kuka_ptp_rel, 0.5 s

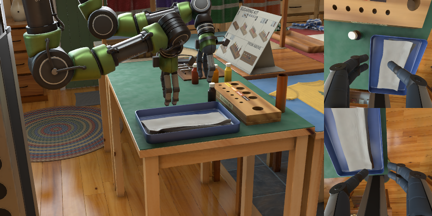R joints -16 -3 109 41 -95 108, 418 -44 948, -1 3 -100, 11 -99 -4, 43, tips 0 -30 146, 12 29 147, -12 29 147. L joints -1 17 84 38 -94 103, 581 146 951, 0 3 -100, 11 -99 -3, 43, tips 0 30 145, 12 -29 147, -12 -29 147. Torso joints 748. Base. Camera 260 -1263 1389, 10 93 -36, 99 -12 -3

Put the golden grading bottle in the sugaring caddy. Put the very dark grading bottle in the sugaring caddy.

R: PTP_REL {A1 1.04, A2 1.02, A3 -0.47, A4 -1.01, A5 -1.55, A6 -0.51}
R: GRIP(43.0)
L: PTP_REL {A1 4.03, A2 -0.83, A3 1.21, A4 1.28, A5 -3.00, A6 -2.46}
L: GRIP(43.1)
